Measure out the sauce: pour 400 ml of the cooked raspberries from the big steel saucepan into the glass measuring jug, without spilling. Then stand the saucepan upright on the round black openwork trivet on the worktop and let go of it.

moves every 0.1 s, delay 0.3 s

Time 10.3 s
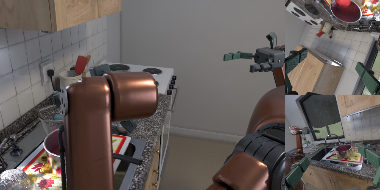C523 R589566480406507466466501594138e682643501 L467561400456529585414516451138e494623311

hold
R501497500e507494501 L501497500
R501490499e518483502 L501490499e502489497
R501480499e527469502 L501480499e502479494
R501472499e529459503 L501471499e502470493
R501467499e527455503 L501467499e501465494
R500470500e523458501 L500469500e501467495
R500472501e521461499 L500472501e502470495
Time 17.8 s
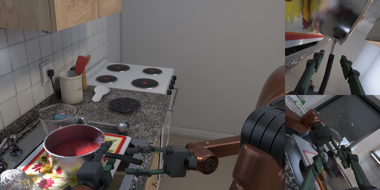C523 R497630416406481471509406533053e637640474 L476635431519509598481403513053e542657342

R500500500500500500460 L500500500500500500460
R500500500500500500460 L500500500500500500460
R500499500500500500460 L500500500500500500460
R500499500500500500460 L501500500500500500460
R500499500500500500460 L501500500500500500460
hold
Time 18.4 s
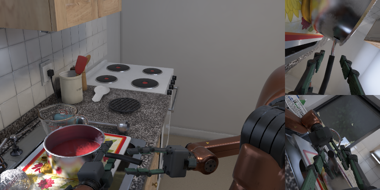C523 R497630416406481471509406533044e637641474 L476635432519508598481403512044e542658343

R501500500
hold
hold
hold
hold
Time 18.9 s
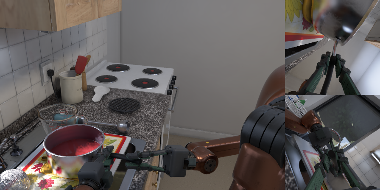C523 R496630416406481471508406533017e637640474 L476635432519509598481403513017e542658343

hold
L500497499
L500495499
R501499499 L500493499
R501497499 L499489499
R502492499 L500483499
R502487499 L500476499
R504482499 L501469499
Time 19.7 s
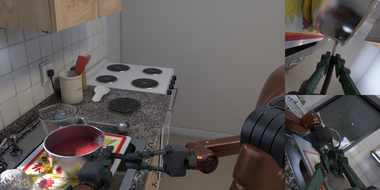C523 R496629416406482471508406533017e637641474 L476635432519509598480403513016e542658342

R505478498 L501462498e489497503
R505474497 L501454498
R505470497 L500448498
R506466498 L501438498
R506463498500501501500 L501436498
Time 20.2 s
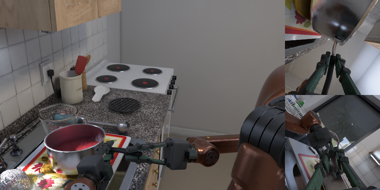C523 R496618415406482470508406534018e637642472 L476626431519511598478404515017e539657342

R504462499500501500500 L500437499503500502500
R502465501499502498500 L499442501503501501500e471489505
R500466503499502497500 L498447504502501499500
R499468506498502497500 L497449507501502498500
R497470509497502496500 L495453510500502497500
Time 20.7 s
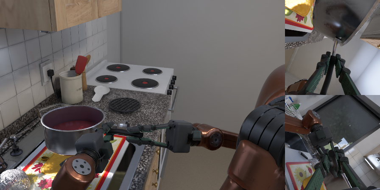C523 R497599415406483472507406534017e635646462 L476606431520511597478404516016e528652341

R495471511497503495500 L493456512499502496500
R492474513496504494500 L491460515499502495500
R490475515496504493500e476490488 L489462517498503494500
R489477517495504493500e475483506 L488464519498503493500
R488476519495504492500e475477520 L487465520497502493500
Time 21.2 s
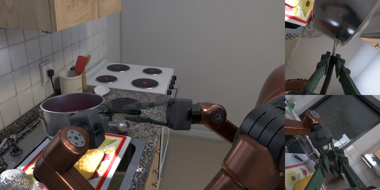C523 R494585419404488476501408539017e626646450 L475594436524514596472406521016e514645344

R488477520495504492500e475474522 L487466521497502493500
R488477519496504492500e476471525 L487466521497502493500
R488478518496504493500e478470526 L487467520497502493500
R488480517496504493500e480469528 L487469519498502493500
R490483516496504494500e484470527 L488471517498501494500
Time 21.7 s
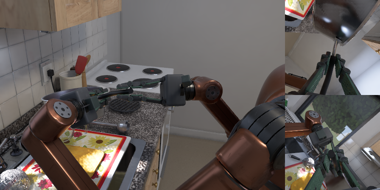C523 R486572429402500482491413548017e613635456 L470584446533520592462413532016e500634351

R492486513497504495500e488472526 L490473515499501495500
R495489510498503497500e492476522 L491474512499500496500
R497492508499503497500e494481518 L493477510500500497500
R499495505e497486514 L494479507
R501498502e499489512 L495481505501499499500
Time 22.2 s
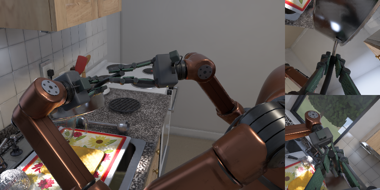C523 R481564436401507486486418555017e605620468 L466579453539522589455420540017e492626358

R503500500501501500500
R504501498
hold
hold
R504502497 L498485500
